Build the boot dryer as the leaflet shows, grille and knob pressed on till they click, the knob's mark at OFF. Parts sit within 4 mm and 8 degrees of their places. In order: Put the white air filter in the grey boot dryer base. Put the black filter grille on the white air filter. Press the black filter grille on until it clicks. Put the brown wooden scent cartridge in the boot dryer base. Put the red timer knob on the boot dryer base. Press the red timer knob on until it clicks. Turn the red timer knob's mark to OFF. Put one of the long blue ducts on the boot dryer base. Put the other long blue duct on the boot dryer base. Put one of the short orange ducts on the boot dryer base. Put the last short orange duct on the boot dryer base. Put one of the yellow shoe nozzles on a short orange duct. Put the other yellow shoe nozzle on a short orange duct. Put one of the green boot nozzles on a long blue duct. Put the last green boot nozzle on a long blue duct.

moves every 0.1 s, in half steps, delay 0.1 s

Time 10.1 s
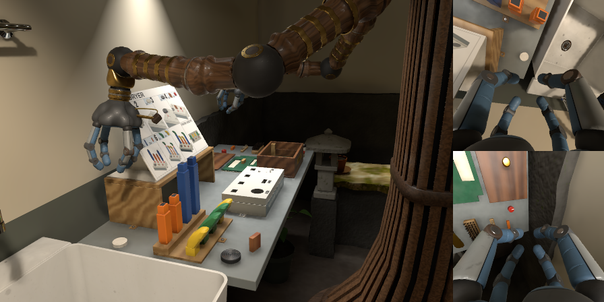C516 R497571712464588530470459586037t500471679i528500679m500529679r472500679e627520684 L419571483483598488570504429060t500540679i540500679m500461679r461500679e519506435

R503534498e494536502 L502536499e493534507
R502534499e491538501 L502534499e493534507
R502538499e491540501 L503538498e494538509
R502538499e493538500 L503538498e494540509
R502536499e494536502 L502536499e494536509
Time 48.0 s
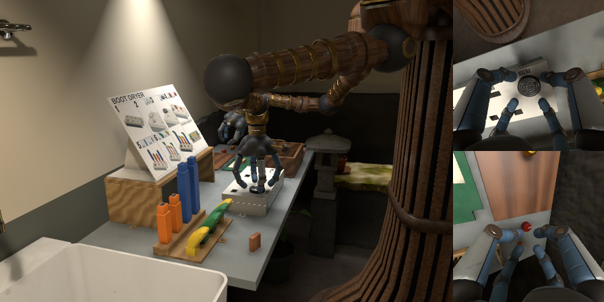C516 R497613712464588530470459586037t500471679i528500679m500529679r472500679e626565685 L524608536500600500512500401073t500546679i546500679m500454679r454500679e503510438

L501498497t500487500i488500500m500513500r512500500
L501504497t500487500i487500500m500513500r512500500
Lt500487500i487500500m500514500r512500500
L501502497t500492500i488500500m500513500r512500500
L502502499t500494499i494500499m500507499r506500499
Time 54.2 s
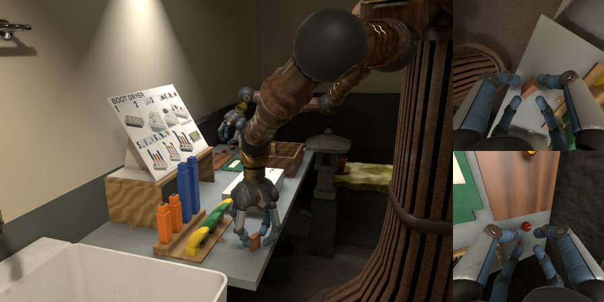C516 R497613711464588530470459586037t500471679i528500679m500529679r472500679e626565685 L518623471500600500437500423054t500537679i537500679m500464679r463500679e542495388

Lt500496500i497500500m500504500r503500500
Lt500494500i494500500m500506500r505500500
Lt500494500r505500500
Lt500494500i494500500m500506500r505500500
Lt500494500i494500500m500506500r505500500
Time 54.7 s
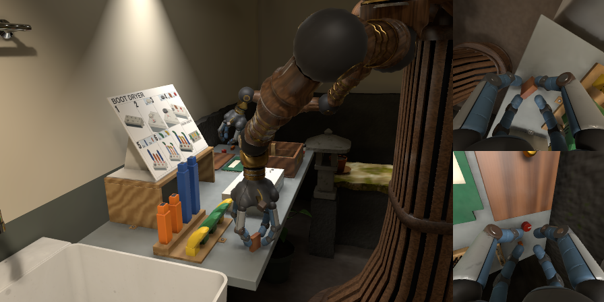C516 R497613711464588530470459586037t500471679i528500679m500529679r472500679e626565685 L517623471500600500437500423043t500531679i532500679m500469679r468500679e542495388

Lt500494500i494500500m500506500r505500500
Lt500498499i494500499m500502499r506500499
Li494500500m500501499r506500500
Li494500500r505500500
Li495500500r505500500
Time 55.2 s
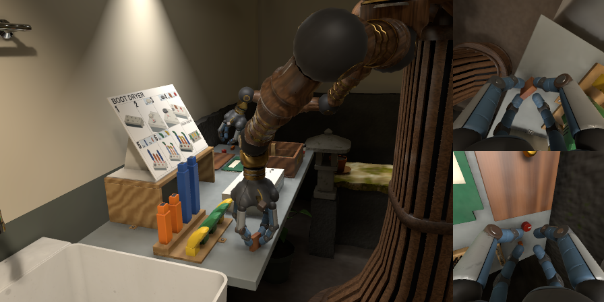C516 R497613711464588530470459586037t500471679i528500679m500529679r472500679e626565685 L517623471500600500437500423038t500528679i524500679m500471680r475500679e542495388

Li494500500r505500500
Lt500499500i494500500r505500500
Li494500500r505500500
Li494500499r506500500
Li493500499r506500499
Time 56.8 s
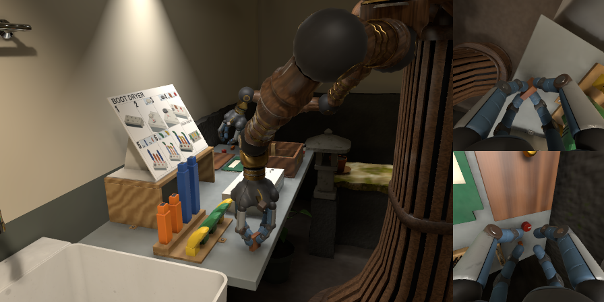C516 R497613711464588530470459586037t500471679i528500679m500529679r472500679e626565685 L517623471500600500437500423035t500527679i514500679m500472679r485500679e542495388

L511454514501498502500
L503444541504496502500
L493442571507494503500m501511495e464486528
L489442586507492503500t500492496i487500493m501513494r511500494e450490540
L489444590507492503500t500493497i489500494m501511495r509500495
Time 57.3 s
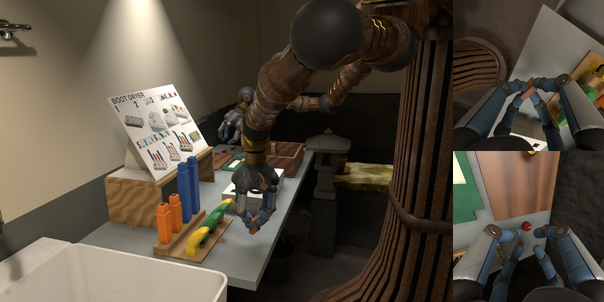C516 R498613711464588530470459586037t500471679i528500679m500529679r472500679e626564685 L518612480498600503439501421035t500527679i514500679m500472679r485500679e539490390

L494448594508492505500t500492496i487500493m501513494r511500494
L501452597508490505500t500491496i486500492m501514493r512500493
L506458598509490503500m501515493r513500493
L510464601510490505500i485500491
L516470602510490505500r512500493e441524564
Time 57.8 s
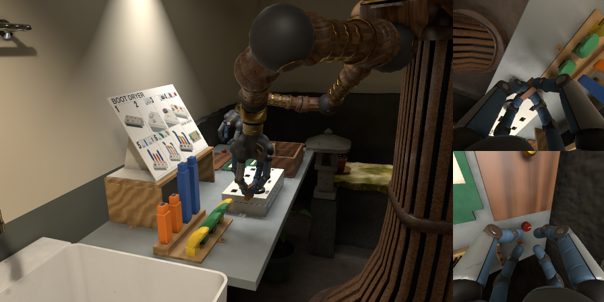C516 R497613712464588530470459586037t500471679i528500679m500529679r472500679e626564685 L516598507494599509446505416035t500527679i514500679m500472679r485500678e525492403

L521474603510490505500e439528575
L530482602510490505500e442536580
L536490600512488504500e448546581
L543502596512488504500e453554593
L550512592512490504500
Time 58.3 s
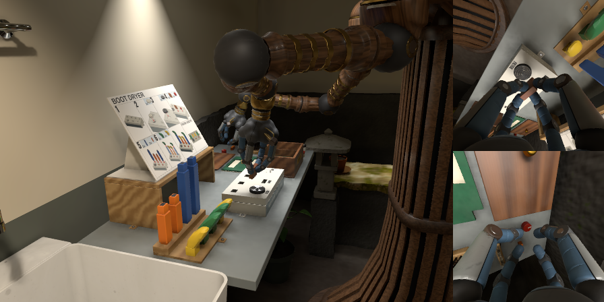C516 R497613712464588530470459586037t500471679i528500679m500529679r472500679e626565685 L522592536488598517455511411035t500527679i514500679m500472679r485500678e509501425

L550522582510492505500
L545530569509492503500
L530534543t500492496i488500493m501512494r510500495
L515532516503498501500t500491496i486500492m501513494r511500494
L506520501t500492496i487500493m501512494r510500495
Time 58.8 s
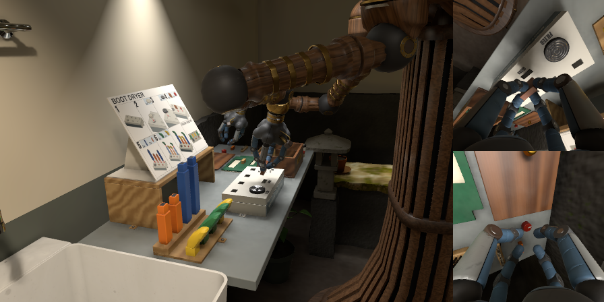C516 R497613712464588530470459586037t500471679i528500679m500529679r472500679e626564685 L534599557484596524462516409035t500527679i514500679m500472679r485500678e501517447

L502504496503500501500t500493497i489500494m501511495r509500496
Lm501510495r508500496
hold
L502500499
hold
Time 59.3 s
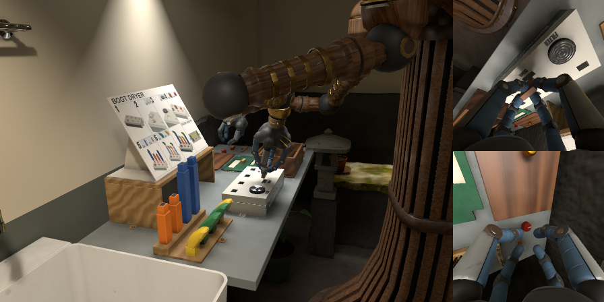C516 R497613712464588530470459586037t500471679i528500679m500529679r472500679e626564685 L534601558484595525463517409035t500527679i514500679m500472679r485500679e501520447

hold
hold
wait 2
L500498496
hold
hold
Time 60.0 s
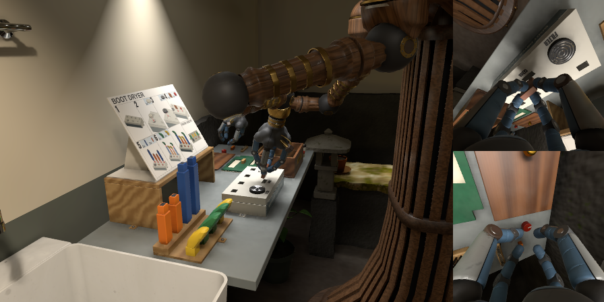C516 R497613712464588530470459586037t500471679i528500679m500529679r472500679e626564685 L534601558484596525463517409035t500527679i514500679m500472679r485500679e501520447

hold
L501508494502504499500
L501518494502506496500
L501518494
L501514497
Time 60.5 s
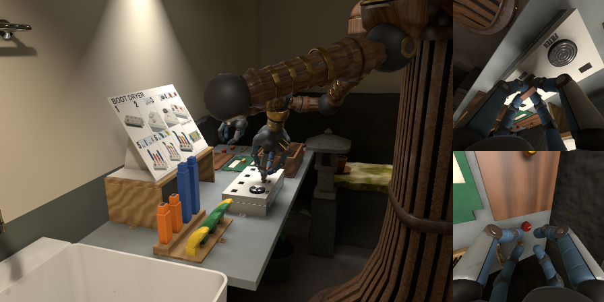C516 R497613712464588530470459586037t500471679i528500679m500529679r472500679e626564685 L534604557486596526460519410035t500527679i514500679m500472679r485500679e502521445

L501508494
L505502492
L505500490e501494497
L503502491499500498500
L497504495496500491500
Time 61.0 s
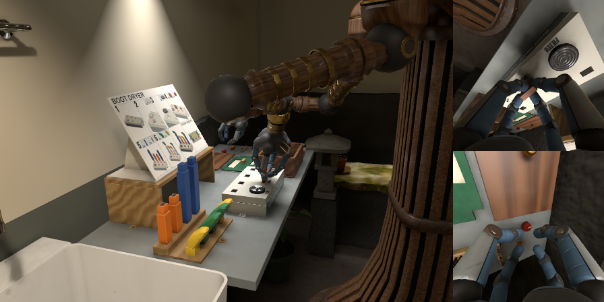C516 R497613712464588530470459586037t500471679i528500679m500529679r472500679e626565685 L535606556486596526460519410035t500527679i514500679m500472679r485500679e503521444

L490508499492500481500t500492496i488500493m501512495r510500495
L490512507483498480500t500491496i486500492m501513495r511501494
L490514511473498484500i485501491m501514494r512501493
L494516513469498489500
L496516512474498493500
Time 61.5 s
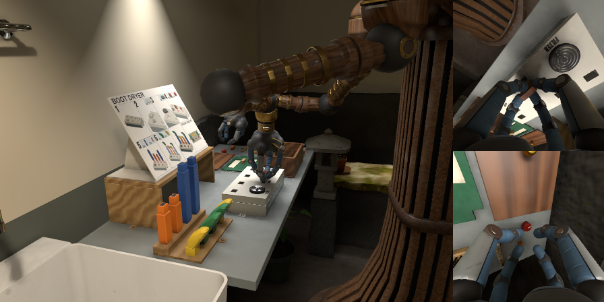C516 R497613712464588530470459586037t500471679i528500679m500529679r472500679e626565685 L533609558500599511464510407035t500526679i514499679m500471679r485499679e500518451

L499514506485500495500r513501493
L502510499t500494497i489501494m501511496r508500496
Lm501510496
hold
Lt500493496i488501493m501513494r510501494
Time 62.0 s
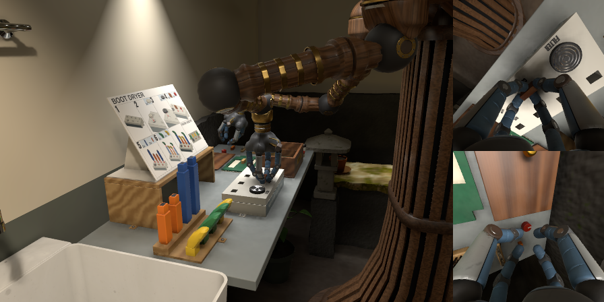C516 R497613712464588530470459586037t500471679i528500679m500529679r472500679e626565685 L533612559503600502464503407035t500526679i514499679m500471679r485499679e497518461

Lt500492496i486501492m501514493r512501493
L501500497t500494497i489501494m501511495r509500495
Lt500498499i496500498m500503499r503500499
Lt500501500i501500500m500499500r499500500
Li501500500m500498500r498500500
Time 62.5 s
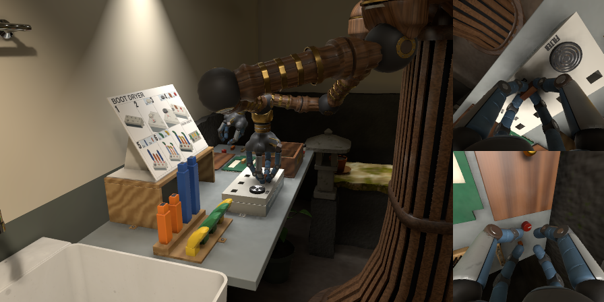C516 R497613712464588530470459586037t500471679i528500679m500529679r472500679e626565685 L533612559503600502464503407036t500527679i514499679m500471679r485500679e497518461

Lt500502500i502500500m500498500r498500500
Lt500503500i502500500m500498500r497500500
Lt500507500i508500499m500495500r492500500
Lt500511500i518501499m500492499r481500499
Lt500512500m500494499r484500500
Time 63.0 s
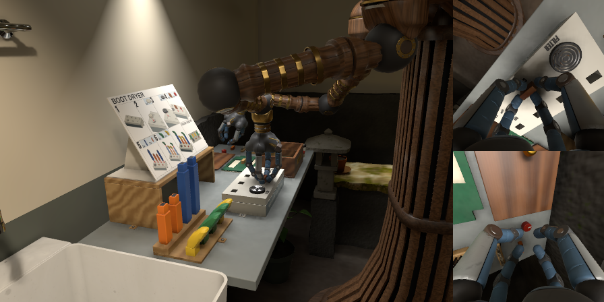C516 R497613712464588530470459586037t500471679i528500679m500529679r472500679e626565685 L532612559503600502464502407045t500531678i519499679m500467679r479499679e497518461

Lt500510501m500498500r489500501
R501498497499500498500 L502496499i505500501m500501501
R497504502495500492500 L501474497m500504501e497480502
R490510507489500486500 L498454497501504502500i508500501m500496500r493501500
R485514510481500479500 L491452494504512507500t500502500i511500500m500492500r490501500
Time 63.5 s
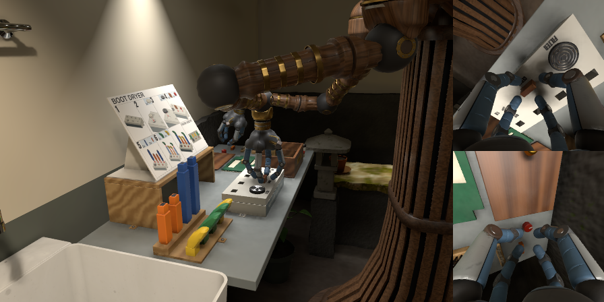C516 R497614712468591527468463587037t500472679i528500679m500529679r472500679e624563686 L532608559502600502464503407059t500543679i534500679m500464679r466499679e497516461

R483518514478500474500 L485460491507522510500
R482518512477500472500 L481468489506528513500m500494500r494500500
R482518512477500472500 L478476488507532515500
R484520513479500475500 L476480489506532517500
R489520509484500479500 L476480489506532517500e502464482
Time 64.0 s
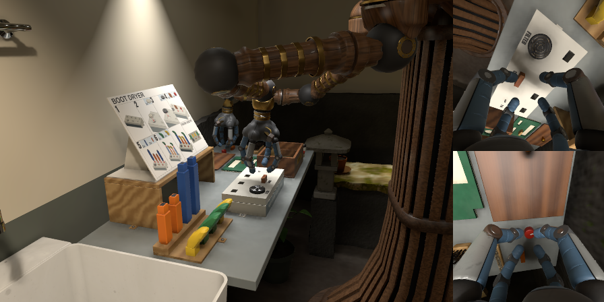C516 R492621716492600506462491592037t500472679i528500679m500529679r472500679e603552688 L526599557492599508442502419070t500545679i544500679m500456679r456500679e497507456

R495520503492500488500 L478480488504532517500e501460480
R500522500498500497500 L477478486503532515500e505464478
R503524498 L472478482501532516500e506462477
R503520498t500503500i497500500m500497500r503500500 L471478478498534516500e507454474
R501512497t500505500i495500500m500495500r505500500 L469480475497534514500
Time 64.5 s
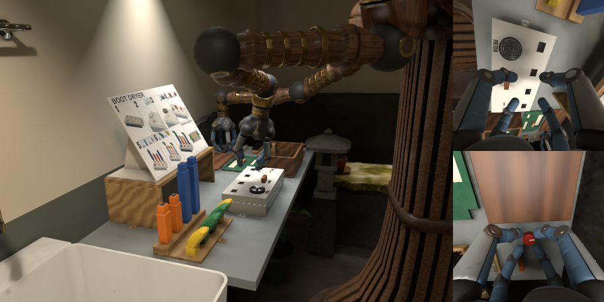C516 R492628717500600500462500592037t500472679i528500679m500529679r472500679e591548685 L519593554480597515420493441070t500545679i544500679m500455679r456500679e498496450

Rt500505500i495500500m500495500r505500500 L465478472494534513500
Rt500505500i495500500m500494500r505500500 L463478469492534510500
Rt500505500i495500500m500494500r505500500 L463478469491532508500
Rt500505500i495500500m500494500r505500500 L463478465489532509500
Rt500501499i498500499m500498499r501500499 L461478461488534508500
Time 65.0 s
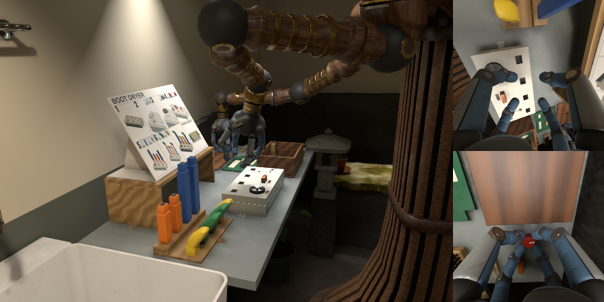C516 R491629717500600500462500592025t500478680i523500680m500523680r478500680e591549684 L508587546475596515406481471070t500545679i544500679m500455679r456500679e501482442

Rt500513492i480500489m500480488r519500489 L458478461487534506500e520440480
Rt500526483i464500474m500463473r536500474 L458476461486532504500e521440484
Rt500534475i453500461m500453460r546500462 L460476459485532503500
Rt500533476i455500462m500454462r545500463 L462478460487532501500
Ri455500464r544500465 L468482466489526502500e515488479
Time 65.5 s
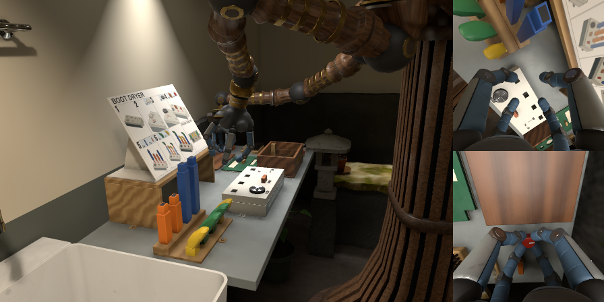C516 R491629717500600500462500592020t500480678i520500678m500520678r480500678e591549684 L496581536476596511403475505070t500545679i544500679m500455679r456500679e507466436

Rt500532477 L478488476492518503500e505520475
L489494486496508500500e500522486
Le498512497
hold
hold
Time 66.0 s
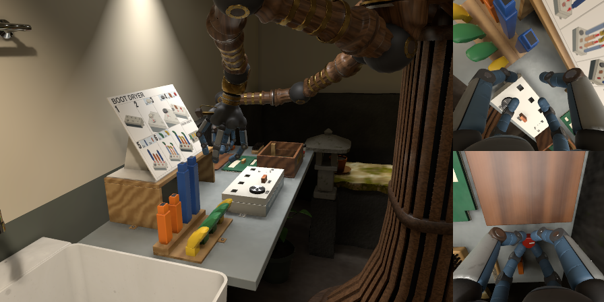C516 R491629716500600500462500592020t500481678i520500678m500520678r480500678e591549684 L492579531476597509405475518070t500545679i545500679m500455679r456500679e510466431

hold
hold
R502496496
R501494494
hold
hold
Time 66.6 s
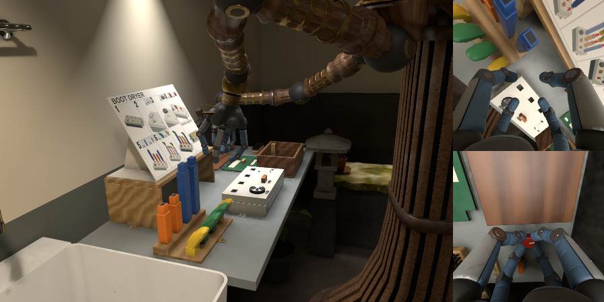C516 R491629716500600500462500592020t500481678i520500678m500520678r480500678e591549684 L492579531476597509405475518070t500545679i545500679m500455679r456500679e510466431

hold
R502476496501500502500
R506458491503500505500
R515456471507502510500e543508515
R524464449509502513500
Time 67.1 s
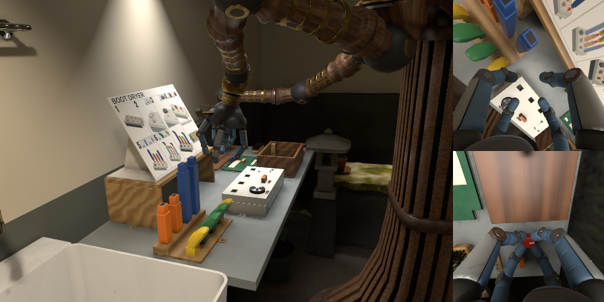C516 R492623715497600502462497593020t500481678i520500678m500520678r480500678e594549686 L492579531476597509405475518070t500545679i545500679m500455679r456500679e510466431

R528466437511500517500
R529466424511500521500
R531462416512502523500m502454462r543501465e573550488
R535462411511502521500e567546485
R537464407510502520500e558544479
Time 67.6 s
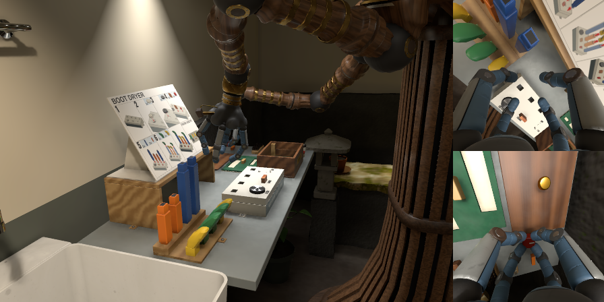C516 R499613696478597514466479592020t500481678i520500678m500520678r481500678e616561686 L492579531476597509405475517070t500545679i545500679m500455679r456500679e510466431

R537466407506502517500e546540475
R536468405503500512500e533536474
R536472405501500509500e520532475
R538476404499502506500t500531478i455502463m499454462r543499466e511528476
R537478402497502502500e502524477
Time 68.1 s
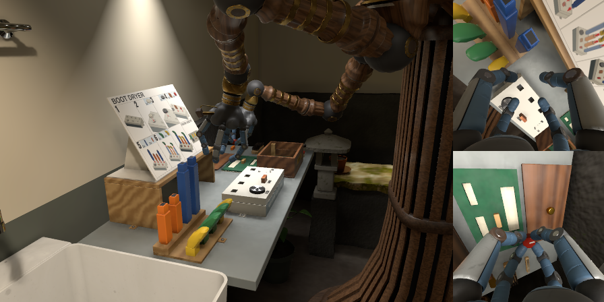C516 R509604670465592519471470591020t500481678i521498678m503520678r481502677e629572679 L492579531476597509405475517070t500545679i545500679m500455679r456500679e510466431

R535480403496500500500e495522477
R535484403493500497500e486522478
R535486403490500495500i455503463m497454462r542497467e479514485
R535488403491500494500e471484514
R535488403490502492500e462452541
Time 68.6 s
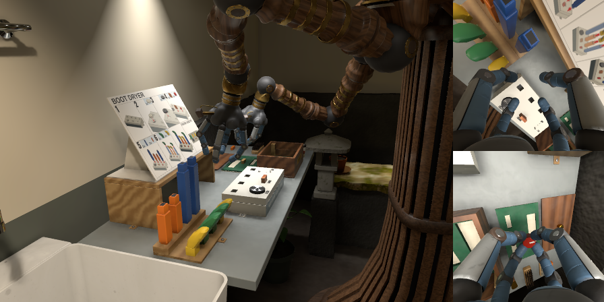C516 R518599643465593514471475593020t500481678i521499678m502520678r481501677e629578674 L492579531476597509405475517070t500545679i545500679m500455679r456500679e510466431

R537492402491500489500e449436550
R537496402490500488500e435432547
R535498403490500485500i454504463m497454462r542497467e422430538
R535500403492500484500e410428527 L502498499
R534504402491502482500e399426517
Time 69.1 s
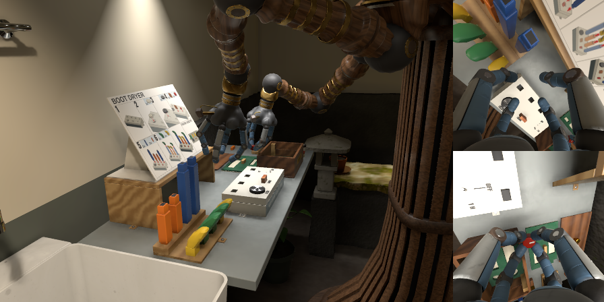C516 R528598617474596508470485594020t500481678i520499678m502520678r481501677e615562685 L492579531476597509405475517070t500545679i545500679m500455679r456500679e510466431

R534508402491502479500e392426506
R535510403493502478500e390436488
R534514404492502477500e406476465
R530520414493500478500e424500456
R527526428495500482500e435490466
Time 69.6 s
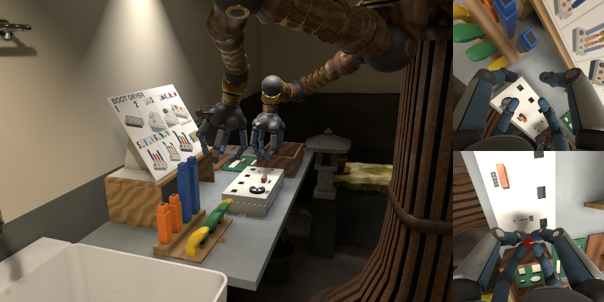C516 R538601590493600502471496596020t500481678i520500678m501520678r481501677e587547684 L492579531476597509405475517070t500545679i545500679m500455679r456500679e510466431

R517530456e462490482
R507528481497500495500e492504491
R502516496
hold
Rt501531478i454504462m496454462r542496467
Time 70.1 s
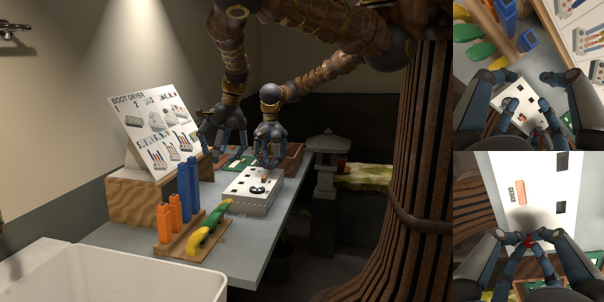C516 R541607582500600500471500596020t500481678i520500678m501520678r481501677e579546678 L492579531476597509405475517070t500545679i545500679m500455679r456500679e510466431

hold
hold
hold
Rt501531478i456501464m502454462r544501466
R503500501t501531478i461496467m509455462r546505464
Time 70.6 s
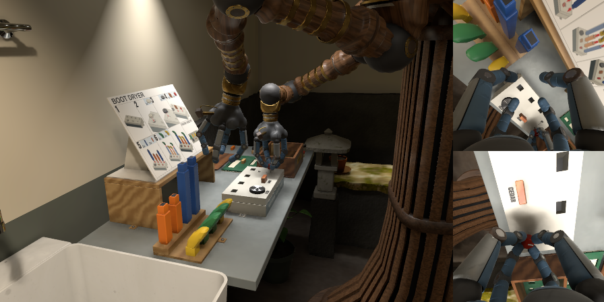C516 R541607582500600500471500596018t500482677i514508675m489519677r478493679e579546678 L492579531476597509405475517070t500545679i545500679m500455679r456500679e510466431

R504502502t500527482i468484475m518461470r536514473
Rt500521486i473473480m519479485r531511476
Rt500515490i488481493m512490494r525513482
Rt500512492i492482496m512495497r521513486
Rt500509495i496482499m512499501r516513490
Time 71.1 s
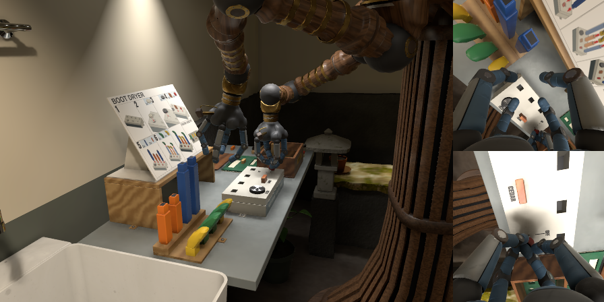C516 R541608582500600500471500596000t500487675i503517668m489499666r487487674e579547678 L492579531476597509405475517070t500545679i545500679m500455679r456500679e510466431

R502498503499500498500t500505497i499484500m510504503r511513494
R504498509497500495500t500505498i498493499m509501502r512510494
R503500515492500491500t500506497i495496497m508498500r513509493
R500502514491500489500t500497505i506497507m507510509r498507504
Rt500497504i506497506
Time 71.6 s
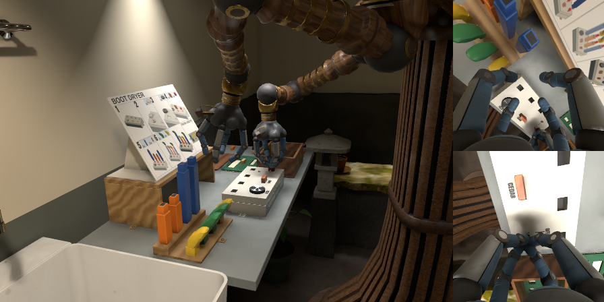C516 R541608585505600496471505596000t500489675i509503673m494505671r486493675e582547680 L492579531476597509405475517070t500545679i545500679m500455679r456500679e510466431

Rt500499504i503497505m505507507r500506503
Rt500503501i497499501m502500503r504502501
Rt500505500i495500500m501499502r505501500
Rt500506499i494500499m501497501r506501499
Rt500506500i493500499m501496501r508501499
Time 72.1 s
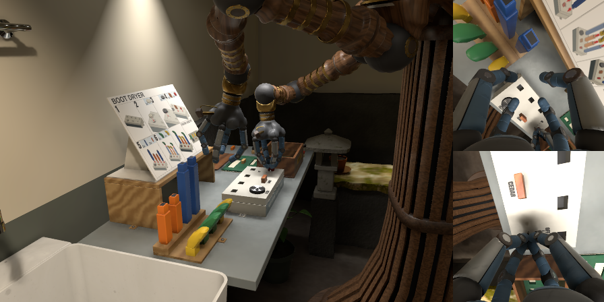C516 R541607585507600495471507595002t500489680i513500680m499510678r485499680e583547681 L492579531476597509405475517070t500545679i545500679m500455679r456500679e510466431

Rt500505499m501496500r508501498
Rt500506497i491500496m501496498r509501496
R503498501500502500500t500507496i489500495m501495497r510502495
R504486502501504502500m501494497r510502495
R506480506504510507500t500503498i494500496m501498498r506501496
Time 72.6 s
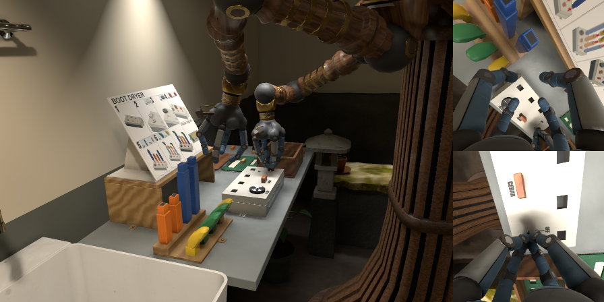C516 R541607585507600495472507596000t500490680i512501681m499509679r487500681e583547681 L492579531476597509405475517070t500545679i545500679m500455679r456500679e510466431

R508484509507516507500t500490500i507499498m500510500r493500498
R507490510507516507500t500481499i519499498m500521500r483500498
R505492508504512507500t500482498i521499498m500523500r481500498
R505496504503508505500t500484499i516500500m501517500
Ri508500500
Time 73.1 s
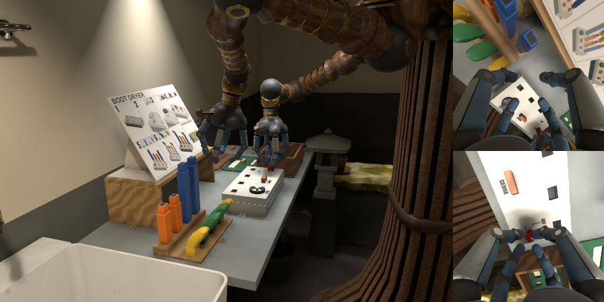C516 R542603588500600499484501599035t500473679i528500679m499528679r473500679e585547682 L492579531476597509405475517070t500545679i545500679m500455679r456500679e510466431

hold
Rt500499500
hold
hold
R501500502500490500500i499500500
R502502503500480500500t500504499i494500498m500495498r505500498
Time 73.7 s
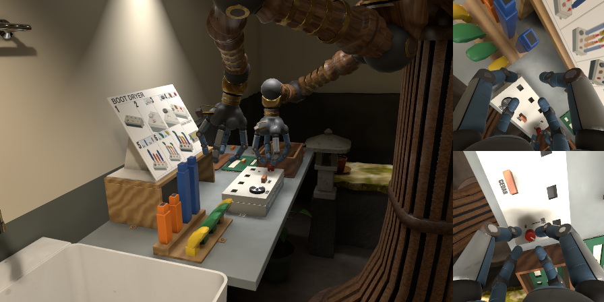C516 R542603588500600500483500599046t500467679i532500679m500533679r467500679e584547682 L492579531476597509405475517070t500545679i545500679m500455679r456500679e510466431

R502502503500474500500t500502500i498500500m500498500r502500500e493478507
R502504503500468500500t500503499i495500498m500495498r505500498
R500504504500466500500t500507497i489500495m500489496r511500496
R502504503500466500500t500500501i502500501m500501501r499500501
R502506503500470500500t500498501m500503502
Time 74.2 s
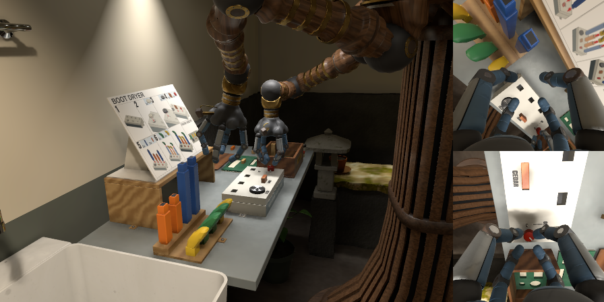C516 R542605589500600500456500590032t500473677i524500676m500525676r475500676e583542684 L492579531476597509405475517070t500545679i545500679m500455679r456500679e510466431

R502508503500474500500
R502514503500484500500
R503522501500494500500i501500500
R502524499500498500500e499502498
R500520500e499502498
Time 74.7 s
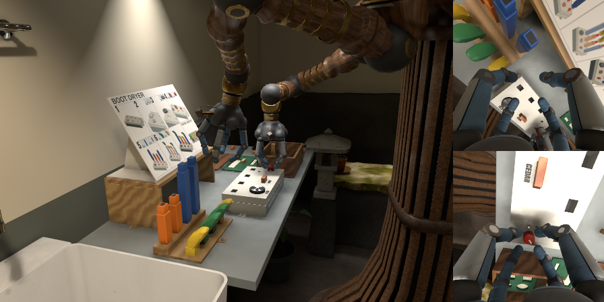C516 R542609589500600500442500581041t500469679i531500679m500530679r469500679e584540685 L492579531476597509405475517070t500545679i545500679m500455679r456500679e510466431

R503510501
hold
hold
Rt500502500i497500500m500498500r503500500
Rt500504500i495500500m500495500r505500500
Rt500504500
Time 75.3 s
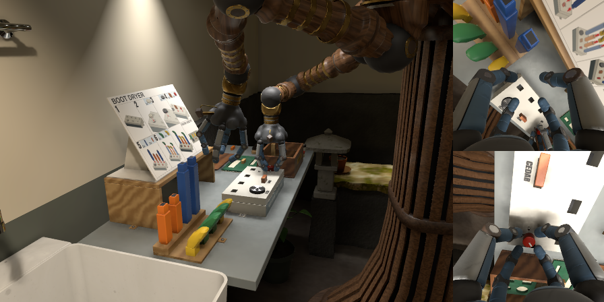C516 R542611589500600500442500581041t500470679i530500679m500530679r470500679e584541685 L492579531476597509405475517070t500545679i545500679m500455679r456500679e510466431

Rt500504500i495500500m500495500r505500500
Rt500504500i495500500m500495500r505500500
Rt500504500i495500500m500495500r505500500
Rt500504500i495500500m500495500r505500500
Rt500504500i494500500m500495500r506500500
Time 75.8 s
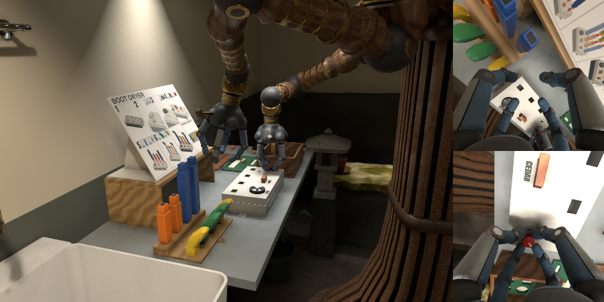C516 R542611589500600500442500581027t500476679i523500679m500523679r477500679e584541685 L492579531476597509405475517070t500545679i545500679m500455679r456500679e510466431

Rt500501500i498500499m500499499r502500499
Rt500504497i492500495m500492495r508500495
Rt500509495i485500491m500485491r515500491
Rt500513493i480500488m500480489r520500488
Ri481501489m500482490r519500489
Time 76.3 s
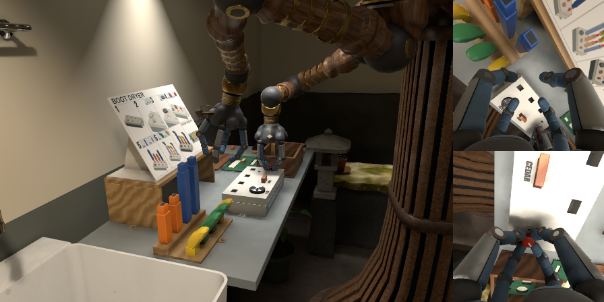C516 R542611589500600500442500581023t500478678i521499679m500520678r479500679e584541685 L492579531476597509405475517070t500545679i545500679m500455679r456500679e510466431

hold
Rt500511494r518500490
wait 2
R502484499
R502470499500496500500
R500476496500484500500
